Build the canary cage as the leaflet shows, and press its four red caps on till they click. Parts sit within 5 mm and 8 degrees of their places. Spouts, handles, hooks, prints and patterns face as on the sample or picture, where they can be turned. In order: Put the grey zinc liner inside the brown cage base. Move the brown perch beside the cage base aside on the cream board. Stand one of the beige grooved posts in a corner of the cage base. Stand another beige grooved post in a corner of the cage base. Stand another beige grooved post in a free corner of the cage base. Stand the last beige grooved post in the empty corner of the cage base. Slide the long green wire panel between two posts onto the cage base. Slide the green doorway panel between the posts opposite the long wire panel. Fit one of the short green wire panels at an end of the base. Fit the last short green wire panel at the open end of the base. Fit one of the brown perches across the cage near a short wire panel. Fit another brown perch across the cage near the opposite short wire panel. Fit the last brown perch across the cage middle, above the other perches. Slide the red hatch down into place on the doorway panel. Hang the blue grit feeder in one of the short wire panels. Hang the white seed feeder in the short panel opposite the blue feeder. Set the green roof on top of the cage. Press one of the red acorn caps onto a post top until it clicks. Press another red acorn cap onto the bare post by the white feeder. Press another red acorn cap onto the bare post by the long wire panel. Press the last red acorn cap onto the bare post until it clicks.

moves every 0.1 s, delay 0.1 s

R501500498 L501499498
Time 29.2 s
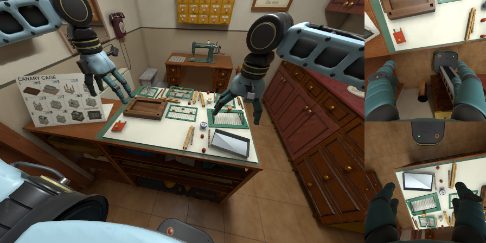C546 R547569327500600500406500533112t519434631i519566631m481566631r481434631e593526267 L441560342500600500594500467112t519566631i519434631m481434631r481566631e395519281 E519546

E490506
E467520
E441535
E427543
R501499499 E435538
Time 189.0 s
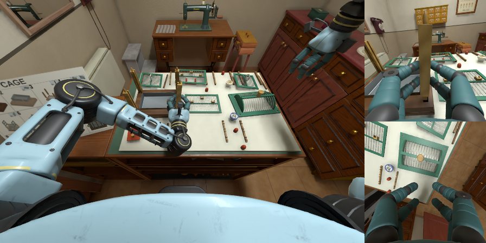C557 R612570350500600499593500536026t519479630i519521631m481521631r481479631e615537276 L498603345498510599599510501012t519514630i519486631m481486631r481514630e433562304 E500557

R499499498
L499501499
L498503499499500499500
L498505499
L498505499
L498504499
L499504499
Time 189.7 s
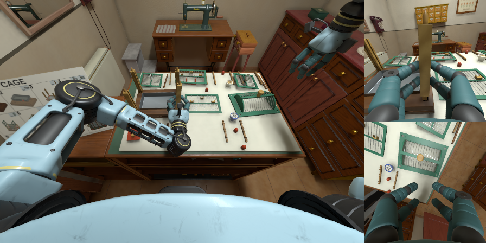C557 R612570350500600499593500536026t519479630i519521631m481521631r481479631e615537276 L497604345498511599600509501012t519514630i519486631m481486631r481514630e433562304 E500557

L499504499
L499499499
hold
hold
hold
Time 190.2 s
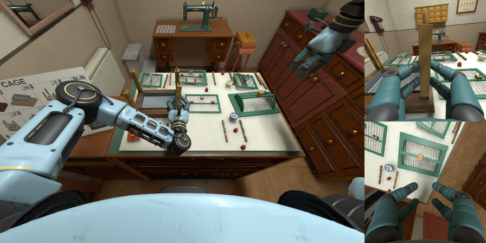C557 R612570350500600499593500536026t519479630i519521631m481521631r481479631e615537277 L497605345498511599600509501012t519514630i519486630m481486631r481514630e433563305 E500557

hold
hold
L500500500
L501500501
L501500501501500499500
L501500500502500498500t500470483r499458466
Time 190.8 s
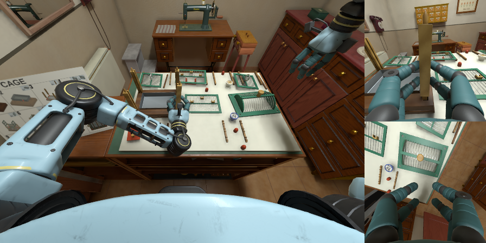C557 R612570350500600499593500536026t519479630i519521631m481521631r481479631e615537276 L497605345498511599600509501012t519514630i519486630m481486631r481514630e433563304 E500557

L498501498505500496500
L496502496507500494500
L494504494508500493500
L495505494507500493500
L496507496
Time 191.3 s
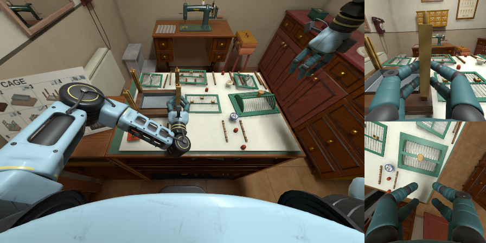C557 R612570350500600499593500536026t519479630i519521631m481521631r481479631e615537276 L497605344498505600600504502012t519514630i519486630m481486631r481514630e433564304 E500557

L497508498
L498507499502500499500
hold
hold
hold
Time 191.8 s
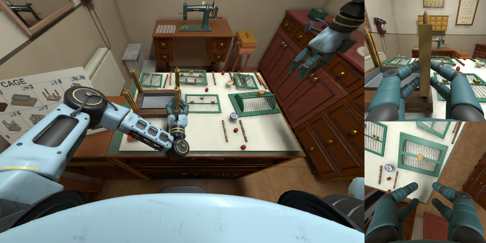C557 R612570350500600499593500536026t519479630i519521631m481521631r481479631e615537277 L496607344498501600600500502012t519514630i519486630m481486631r481514630e434567304 E500557

hold
L499504500
L499506500
L499508500
L499509500
hold
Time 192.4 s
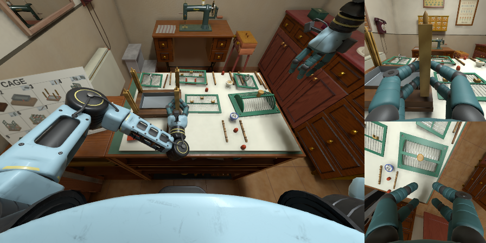C557 R612570350500600499593500536026t519479630i519521631m481521631r481479631e615537277 L496609344498500600600500502012t519514630i519486630m481486631r481514630e434568304 E500557

hold
L499504500
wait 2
L499506500
L499507500
hold
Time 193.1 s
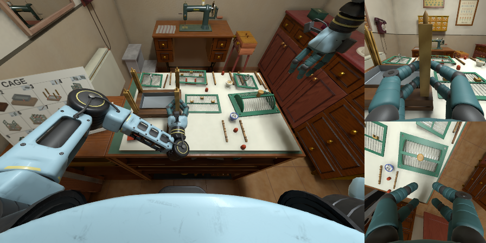C557 R612570350500600500593500536026t519479630i519521631m481521631r481479631e615537277 L496609344498500600600500502012t519514630i519486630m481486631r481514630e435568304 E500557

L499507500499500500500t500468480i500543466r500459468
hold
hold
L499504500
L499501500t499475487i500536477m500537476r500466478
L499500499t500491496i500514494m500514494r500487494
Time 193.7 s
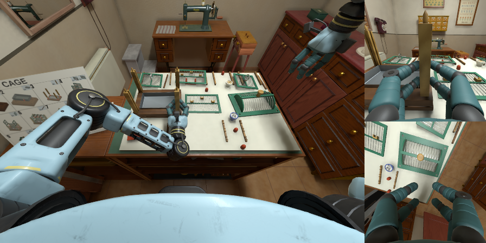C557 R612570350500600500593500536026t519479630i519521631m481521631r481479631e615537278 L496609344498500600600500502012t519514630i519486631m481486631r481514630e435568304 E500557

L499501497t500501500i500499500m500499500r500501500
L499501492t500503500i500497500m500497500r500503500
L499500485t500505500i500495500m500495500r500505500
L499500472t500509500i500491499m500490499r500509500
L500499464i500491499m500491499e503513496
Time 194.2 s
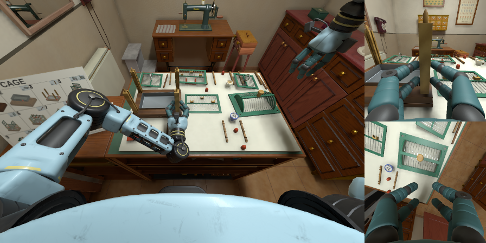C557 R612570350500600499593500536026t519479630i519521631m481521631r481479631e615537276 L496610341498501600600500502021t519518630i519481631m481481631r481518630e435568303 E500557

L500499470i500495500m500495500r500505501e502513496
Le500510497
L499500492t500500501
hold
hold
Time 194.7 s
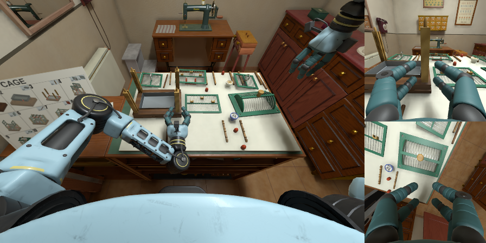C557 R612570350500600499593500536026t519479630i519521631m481521631r481479631e615537276 L496609332498501600600500502034t519525631i519475631m481475631r481525631e435572302 E500557

hold
R487499501t500499500i500499500m500499500 L498478500e491493501
R474500504t500503499i500494498m500494498r500506498 L497456502e484485502
R457509508499503500500t500499500i500499500m500499500r500500501 L495433506e477473504
R445520510497507500500t500504499i500493498m500494498r500506498 L491421511
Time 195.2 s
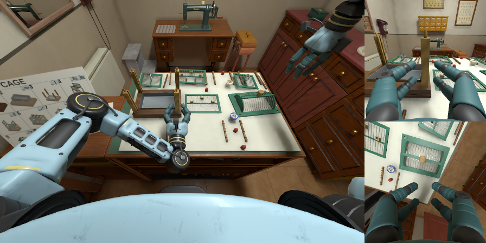C557 R608570351500600499593500536023t519480630i519519630m481518630r481481630e614537277 L496602333498501600600500502033t519525631i519475631m481475631r481525631e433571302 E500557

R437531512495510500500t500508498i500488496m500488496r500512496 L487416517
R434537513494513500500t500500501i500498500m500499500r500502500 L482415523e467441499
R433541513494514500500i500506502m500506502r500495502 L474419530e463424492
R433544512494515499500m500509503 L466426536e460413481
R434546511495514499500 L455437540500500499500e454417468
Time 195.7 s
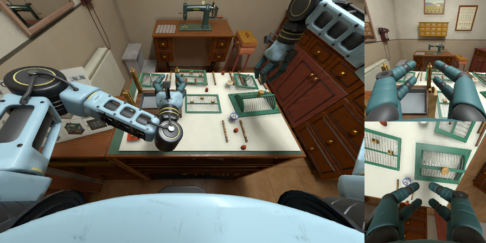C557 R584583356501600492598501522019t519481631i519516630m481516630r481484630e607539286 L490571342498501600600500502033t519525631i519475631m481475631r481525631e421552303 E500557

R435547511495514499500 L445450542497499497500e447439458
R435548511495513499500 L442465537488498489500e443466454
R437549511495512499500 L444480529479497481500e447487455
R442549509496510499500 L451491520472495474500
R450547507 L458498512469493471500
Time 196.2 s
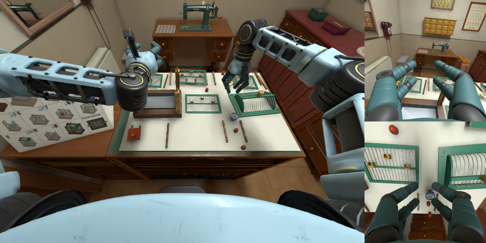C557 R559602361500599484600500504024t519480631i519520631m481520631r481480631e591546298 L470555357497515599599489505033t519525631i519475631m481475631r481524631e401529288 E500557

R463540504500504500500 L464502507468490471500
R475532502 L469505502468488472500
R486522500 L472507499467486473500
R492515499 L474509497467484474500
R495508499 L475510496467481476500
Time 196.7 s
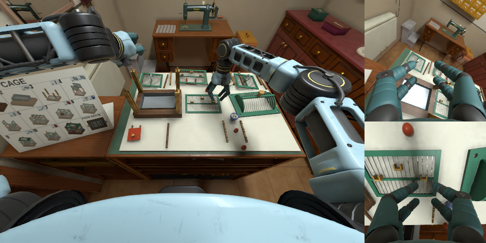C557 R546616362500598482600500499024t519480631i519520631m481520631r481480631e579553303 L456558360497557582586460531033t519525631i519475631m481475631r481524631e391530278 E500557

L475511494467479478500
R499502499500500500500 L476512492466477481500
L477513490466476483500
R501500499 L479514489466474485500e513496513
L480514488467473488500
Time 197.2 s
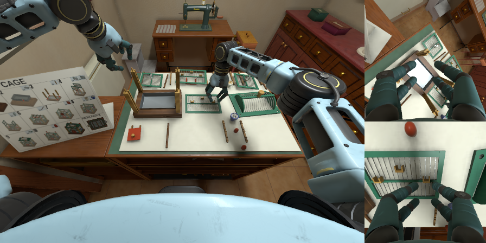C557 R545618363500598483600500499024t519480631i519520631m481520631r481480631e578554303 L446563357498588547559463572033t519525631i519475631m481475631r481524631e392530279 E500557

L482513488469474491500
L484511488471476493500
L486510488475479496500
L489509489480483498500
L493506492487489499500
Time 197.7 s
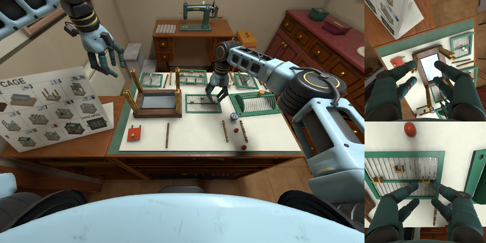C557 R545618363500598483600500499024t519480631i519520631m481520631r481480631e578554303 L439569352500600508527492596033t519525631i519475631m481475631r481524631e397529284 E500557

hold
L499501497
hold
hold
hold
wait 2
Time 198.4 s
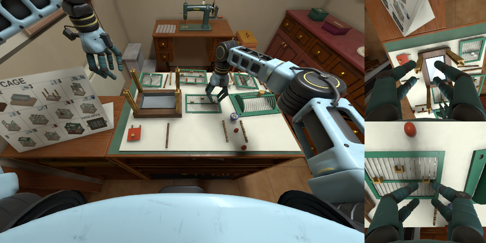C557 R545618363500598483600500499024t519480631i519520631m481520631r481480631e578554303 L437570350500600500520500598033t519525631i519475631m481475631r481524631e398530286 E500557

R501499498
hold
hold
R501500498
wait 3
R501508497
R501516496
R501522495e498508499
R501522495e498507499
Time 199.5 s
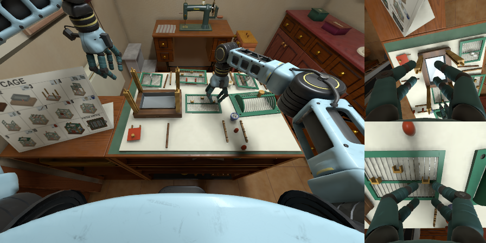C557 R545620362500598483600500499024t519480631i519520631m481520631r481480631e579555303 L437570350500600500520500598033t519525631i519475631m481475631r481524631e398530286 E500557

R501517496
R501511496
hold
R501502498
hold
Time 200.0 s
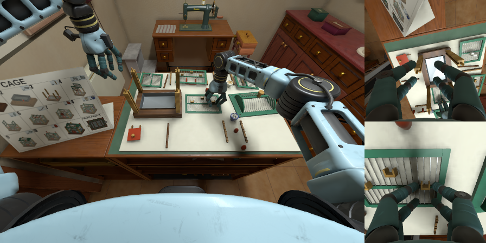C557 R546627361500598483600500499024t519480631i519520631m481520631r481480631e579558303 L437570350500600500520500598033t519525631i519475631m481475631r481524631e398530286 E500557

Rt500505500i500495500m500495500r500505500
hold
Rm500495500r500505500
Rt500505500i500495500m500495500r500505500
Rt500505500i500495500m500495500r500505500
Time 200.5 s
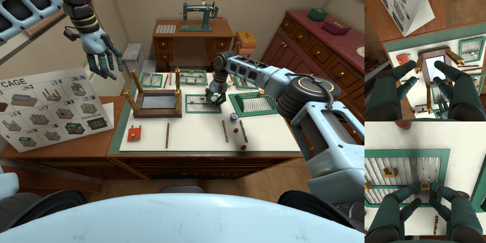C557 R546627361500599483600500499018t519484631i519518631m481516631r481485631e579558303 L437570350500600500520500598033t519525631i519475631m481475631r481524631e398530286 E500557

Rt500500499i500495500m500495500r500505500
R501502498t500499500i500499500m500495500r500505500
Rm500495500r500505500 L502499499
Rm500495500r500505500
Rm500495500r500505500
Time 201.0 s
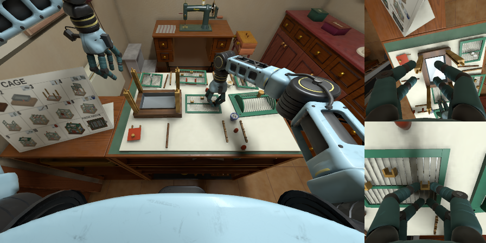C557 R546627361500599483600500499016t519484631i519516631m481509631r481491631e579558303 L437570350500600500520500598033t519525631i519475631m481475631r481524631e398530286 E500557

Rt500512495i500481492m500483491r500517491
Rt500524488i500465479m500468477r500532477
R500501498t500531480i500455464m500460462r500541461
R500496498i500456466m500461463r500539463
R500490498r500539463
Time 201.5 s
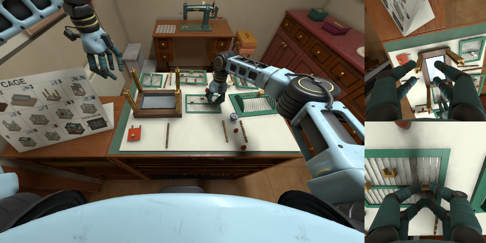C557 R546627361500599483600500499011t519487630i519514630m481505630r481495630e579558303 L437570350500600500520500598033t519525631i519475631m481475631r481524631e398530286 E500557

R501481498t500529482m500461464
R501476498
R500480498
R500487499
hold
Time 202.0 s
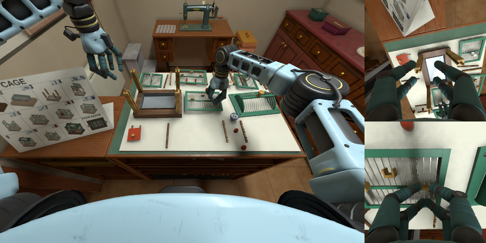C557 R545620361500599483600500499010t519487629i519514630m481504630r481496630e580555302 L437570350500600500520500598033t519525631i519475631m481475631r481524631e398530286 E500557

hold
hold
hold
R501485498
R501469498
R501452498
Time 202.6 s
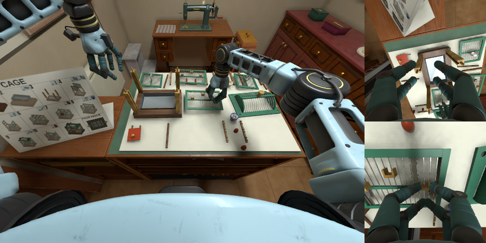C557 R545619361500598483600500499010t519487629i519514630m481504630r481496630e580554302 L437570350500600500520500598033t519525631i519475631m481475631r481524631e398530285 E500557

R501442498
R500443498e497473500
R500450498
R500466498
hold
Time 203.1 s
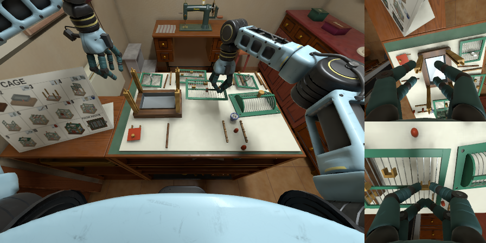C557 R546599361500599483600500499010t519487629i519514630m481504630r481496630e581545302 L437570350500600500520500598033t519525631i519475631m481475631r481524631e398530286 E500557

hold
hold
hold
hold
E508500
E530500
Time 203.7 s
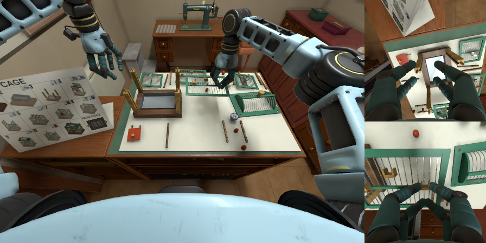C557 R546594361500598483600500499010t519487629i519514630m481504630r481496630e581543302 L437570350500600500520500598033t519525631i519475631m481475631r481524631e398530286 E500557

E562500
E595500
E620500
E631500
Rm500462464r500538463 E627500
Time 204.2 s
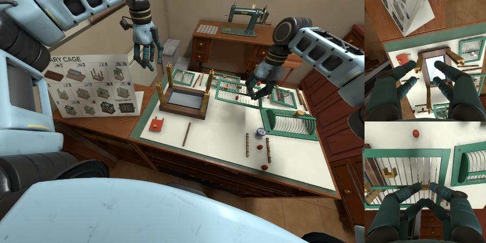C557 R586594338494598484594500465010t519487629i519514630m481504630r481496630e600543271 L481570365500600500552500585033t519525631i519475631m481475631r481524631e422530317 E520557

Rt500529483i500456465 E607500
Rm500463464r500537463 E575500
Rm500464464r500536464
Rm500465464
Rm500466465r500535465
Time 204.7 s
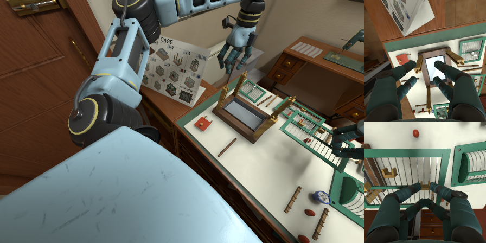C557 R628594281487598489563500423010t519487629i519514630m481504629r481495629e605543216 L550570357500600500588500548033t519525631i519475631m481475631r481524631e476530346 E550557

Rr500534466
Rm500467467r500533466
Rm500468468r500532467
Rm500469469r500532468
Rm500468470r500533469 B500500497
Rm500467470 B499500487
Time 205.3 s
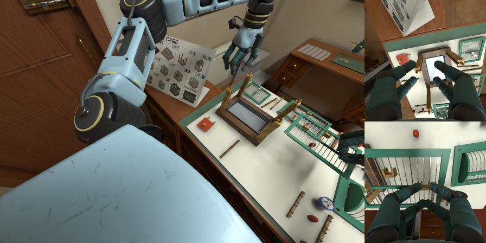C557 R629594279486598489562500421010t519487629i519514630m481505626r481496626e605543214 L553570356500600500589500546033t519525631i519475631m481475631r481524631e478530346 E551557

Rm500466471r500534471 B498499474
Rm500465471r500535471 B498499460
B497498449
Rm500464471r500536470 B496498439
Rm500464470r500537469 B496498432
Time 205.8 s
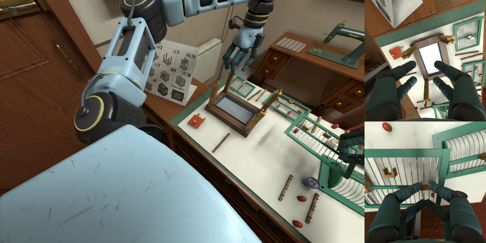C557 R629594279486598489562500421010t519487629i519514630m481505627r481495627e605543217 L553570356500600500589500546033t519525631i519475631m481475631r481524631e475530346 E551557

Rm500463469 B496498427
B496498425
Rr500538468 B495498426
Rm500462468r500538467 B496498429
B496498435
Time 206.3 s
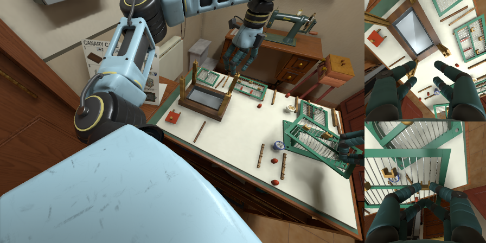C557 R629594279486598489562500421010t519487629i519514630m481505628r481496628e605543217 L553570356500600500589500546033t519525631i519475631m481475631r481524631e474530346 E551557

B497499443
B497499454
B498499466
B499499480
hold
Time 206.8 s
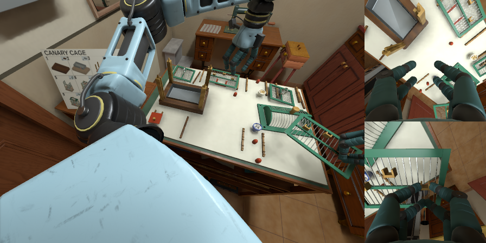C557 R629594279486598489562500421010t519487629i519514630m481504629r481495628e605543214 L553570356500600500589500546033t519525631i519475631m481475631r481524631e478530347 E551557

hold
hold
hold
hold
hold
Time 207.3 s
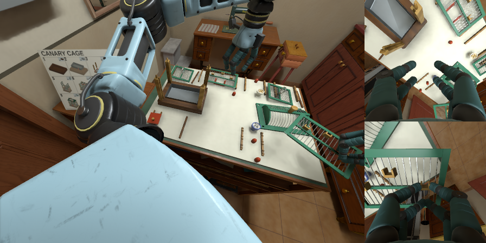C557 R629594279486598489562500421010t519487629i519514630m481504629r481495628e605543214 L553570356500600500589500546033t519525631i519475631m481475631r481524631e478530346 E551557

hold
hold
R488492506503494497500 L499493496496494500500t500497500i500502500m500503500r500497500
R477486515507488494500 L498488492492488499500t500494500i500504500m500505500r500495500
R461484525512479491500 L497488487488480499500i500504500m500505500r500495500
R450487532516474489500 L496491484484474500500i500504500m500505500r500496500
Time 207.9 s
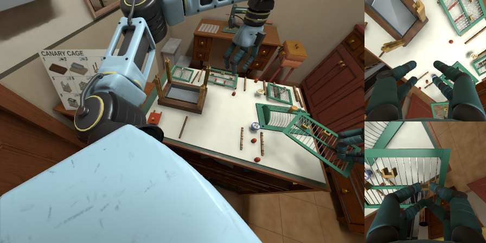C557 R626593280489599491566500424010t519487629i519514630m481504629r481495628e605542213 L553569355500600497587502550030t519522631i519476631m481477631r481522631e478529346 E551557

R441492534519470489500e502495493 L496495482481470502500t500498499i500502500m500503499r500497499
R437495535521468490500 L497498481479468503500i500503500m500502500r500499500
R434496534522467491500 L498499480478467505500e497506502
R432496532523467492500 L498500480477467506500t500501500e494505502
R430496529523467493500 L497500480477467508500
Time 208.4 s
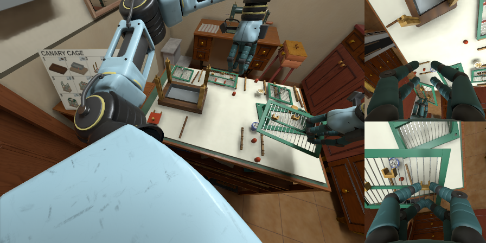C557 R605589295504599514590503456010t519487629i519514630m481504629r481495628e606540210 L552566348504596473561519577021t519518631i519481631m481481631r481519631e477531347 E551557

R429495526524467494500 L498499480477468510500
R429495522524467496500 L498499480477469512500
R431495519523469497500 L499499481477470513500
R442495513519474498500 L499500481477472513500
R455496508514480499500 L499501481479474513500
